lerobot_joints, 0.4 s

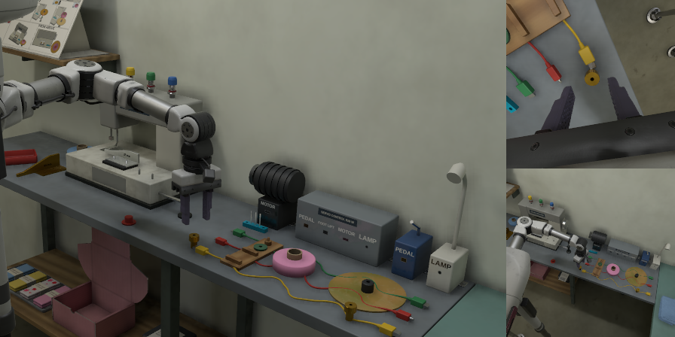R joints -6 94 99 109 89 80 17, 559 -352 84, -1 -1 -100, -88 48 0, 47. Torso joints 607. Base. Camera -691 -1049 708, 86 38 -33, 42 -91 5
{"j1.pos": -6.3, "j2.pos": 93.7, "j3.pos": 98.6, "j4.pos": 108.8, "j5.pos": 88.9, "j6.pos": 80.0, "j7.pos": 16.5, "grip.pos": 43, "t1.pos": 607.2, "forward.pos": 0.0, "left.pos": 0.0, "turn_left.pos": 0.0}

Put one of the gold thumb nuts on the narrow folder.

{"j1.pos": -6.3, "j2.pos": 93.1, "j3.pos": 99.4, "j4.pos": 108.7, "j5.pos": 89.8, "j6.pos": 79.3, "j7.pos": 17.1, "grip.pos": 40, "t1.pos": 607.2, "forward.pos": 0.0, "left.pos": 0.1, "turn_left.pos": 0.0}
